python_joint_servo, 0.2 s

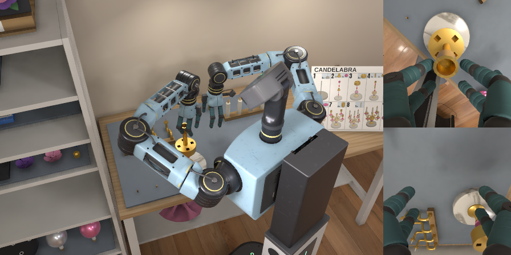R joints 106 45 -104 108 100 -79 -94, 462 -140 178, 4 9 -100, -91 42 0, 88, tips 19 -52 131, 19 52 132, -19 51 131, -19 -52 132. L joints 111 24 -94 103 -71 90 12, 408 28 254, 0 0 -100, 41 -91 0, 35, tips 18 25 131, 19 -25 131, -19 -25 131, -19 25 131. Torso joints 645. Base. Camera -455 731 1285, 57 -47 -68, -65 -76 -3
right.servo_j([1.843, 0.783, -1.809, 1.878, 1.746, -1.373, -1.648])
right.gripper.move(0.088)
right.move_thumb(0.019, -0.052, 0.131)
right.move_index(0.019, 0.052, 0.132)
right.move_middle(-0.019, 0.051, 0.131)
right.move_ring(-0.019, -0.052, 0.132)
left.servo_j([1.937, 0.416, -1.642, 1.791, -1.233, 1.571, 0.212])
left.gripper.move(0.035)
left.move_thumb(0.018, 0.025, 0.131)
left.move_index(0.019, -0.025, 0.131)
left.move_middle(-0.019, -0.025, 0.131)
left.move_ring(-0.019, 0.025, 0.131)
torso.move(0.645)
base.move(0.000, 0.000, 0.000)

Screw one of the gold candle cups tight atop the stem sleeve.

right.servo_j([1.844, 0.784, -1.808, 1.878, 1.747, -1.374, -1.649])
right.gripper.move(0.089)
right.move_index(0.019, 0.053, 0.131)
right.move_middle(-0.019, 0.052, 0.131)
left.servo_j([1.976, 0.375, -1.691, 1.738, -1.199, 1.542, 0.759])
left.gripper.move(0.034)
left.move_middle(-0.019, -0.024, 0.131)
